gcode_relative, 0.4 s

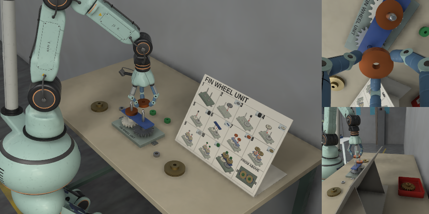R 304 -165 1009, 0 1 -100, 100 0 0, 48, tips 0 -31 146, 29 17 146, -27 16 146. Base. Camera -530 -1317 1883, 53 66 -54, 78 -62 1

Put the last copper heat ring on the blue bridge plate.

G91 G1 X-7.8 Y-7.6 Z-4.9 A-0.2 B-0.2 C0.0 S33.0
